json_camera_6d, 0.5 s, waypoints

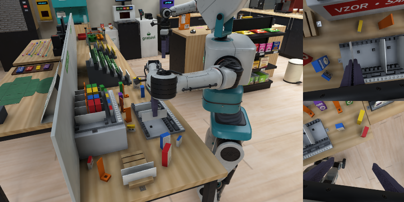R 95 -329 1440, 3 87 49, 22 -48 85, 128. L 17 67 1096, 2 88 48, -30 -45 84, 3. Base. Camera 706, -3 -87 -49
{"right": {"position": [0.095, -0.329, 1.440], "rotation": [-0.976, -0.082, 0.201, 0.215, -0.481, 0.850], "gripper": 0.128}, "left": {"position": [0.017, 0.067, 1.096], "rotation": [-0.952, 0.166, -0.256, -0.304, -0.450, 0.839], "gripper": 0.003}, "base": [0.000, 0.000, 0.000]}

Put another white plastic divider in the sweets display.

{"right": {"position": [0.095, -0.329, 1.441], "rotation": [-0.976, -0.082, 0.201, 0.215, -0.479, 0.851], "gripper": 0.128}, "left": {"position": [-0.007, -0.007, 1.222], "rotation": [-0.952, 0.171, -0.254, -0.305, -0.457, 0.835], "gripper": 0.000}, "base": [0.000, 0.000, 0.000]}
